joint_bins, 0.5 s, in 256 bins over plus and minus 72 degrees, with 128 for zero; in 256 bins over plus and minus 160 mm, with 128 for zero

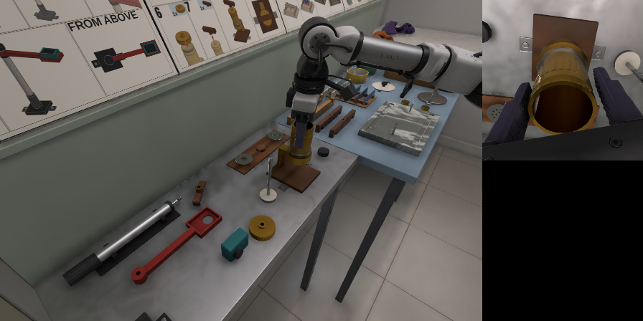R joints 66 96 -79 91 -83 101 -163, 747 -188 136, 0 0 -100, -16 99 0, 62. Torso joints 618. Camera 600 351 501, 40 -66 -63, -86 -50 -2

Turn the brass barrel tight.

128 128 128 128 128 128 128 104 128
